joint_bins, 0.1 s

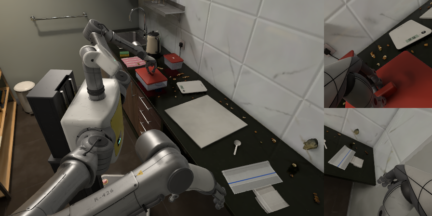R joints 76 121 -49 124 -73 70 -150, 402 -378 316, 0 0 -100, 100 0 0, 104, tips 9 -10 133, 25 112 135, 6 113 135, -11 113 131. L joints 67 141 -108 113 103 -19 7, 239 773 84, 0 0 -100, -89 -45 0, 10, tips 16 -34 134, 25 -61 135, 7 -61 135, -11 -47 61. Torso joints 601. Base. Camera 291 -676 855, 3 79 -61, 100 0 4

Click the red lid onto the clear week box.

128 128 128 128 128 128 128 255 128 128 128 128 128 128 128 128 128 128 128 128 128 127 127 128 128 129 128 0 128 125 126 128 130 127 128 129 128 128 128 128 128 128 128 128
